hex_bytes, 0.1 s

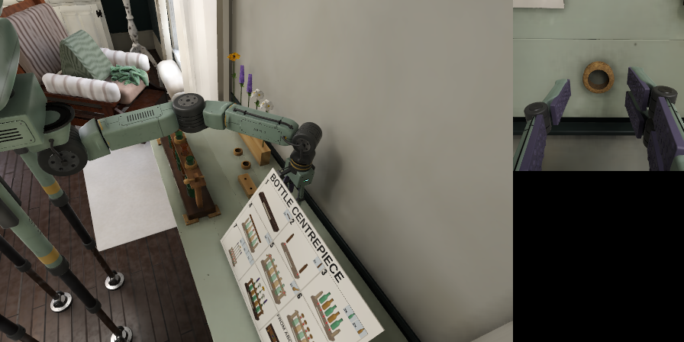R 166 723 621, -1 100 0, -42 0 91, 56. Base. Camera 781, 4 70 71, 100 -6 0

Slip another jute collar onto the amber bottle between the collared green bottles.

7F87FE809800800800879800800800
